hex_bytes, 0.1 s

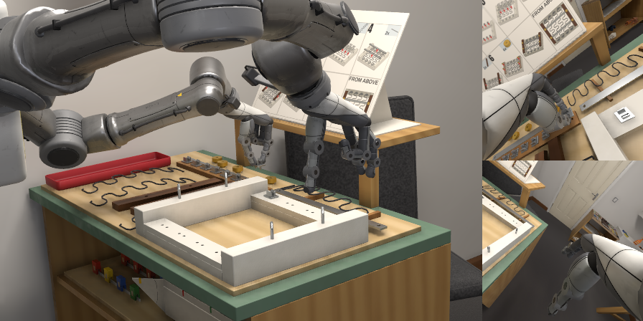R 130 357 1187, 0 100 0, 81 0 58, 104, tips 9 -10 133, 26 112 135, 7 113 135, -11 43 72. L 15 486 1785, 3 100 2, -81 4 -59, 3, tips 16 -36 134, 17 -62 135, 7 -49 68, -11 -46 60. Base. Camera 592, -1 26 96, 100 5 0

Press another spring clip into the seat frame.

8008008008008008000008008008008008008008008008008008008009008417F18067F87DEFFF800800800800800800800800800800800800800800800
